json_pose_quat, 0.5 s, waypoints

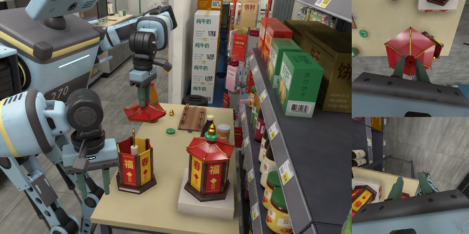R 468 -392 241, 0 0 -100, -80 -60 0, 39. L 402 31 287, 0 0 -100, -6 -100 0, 27. Base. Camera 810 -840 701, -28 85 -44, 95 32 2
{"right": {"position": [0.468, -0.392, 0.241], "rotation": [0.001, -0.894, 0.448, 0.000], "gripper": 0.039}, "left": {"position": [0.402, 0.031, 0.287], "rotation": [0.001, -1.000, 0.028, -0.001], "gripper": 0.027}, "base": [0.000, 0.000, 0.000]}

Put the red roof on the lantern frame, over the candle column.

{"right": {"position": [0.468, -0.393, 0.241]}, "left": {"position": [0.399, -0.055, 0.274], "rotation": [-0.001, -0.998, 0.065, 0.000], "gripper": 0.000}}
